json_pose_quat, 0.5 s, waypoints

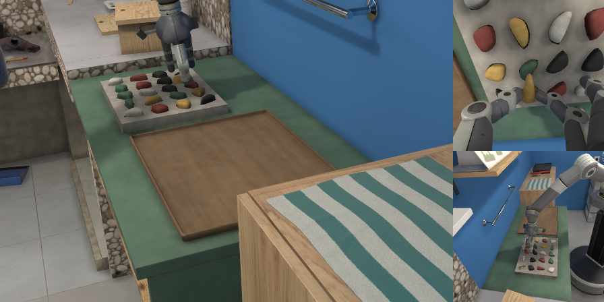R 688 -155 94, 7 -10 -99, 79 61 0, 17, tips 0 -20 176, 30 94 176, 0 20 178, -30 95 176. Base. Camera -622 -1006 628, 78 44 -45, 46 -88 -5
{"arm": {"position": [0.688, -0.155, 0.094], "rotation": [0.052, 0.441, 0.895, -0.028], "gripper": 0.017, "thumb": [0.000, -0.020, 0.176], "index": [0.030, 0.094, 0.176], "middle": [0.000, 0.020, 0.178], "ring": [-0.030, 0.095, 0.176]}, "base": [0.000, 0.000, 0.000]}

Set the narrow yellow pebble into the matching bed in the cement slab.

{"arm": {"position": [0.820, -0.063, 0.089], "rotation": [0.059, 0.206, 0.977, -0.008], "gripper": 0.002, "thumb": [0.000, -0.012, 0.173], "middle": [0.000, 0.007, 0.173]}}
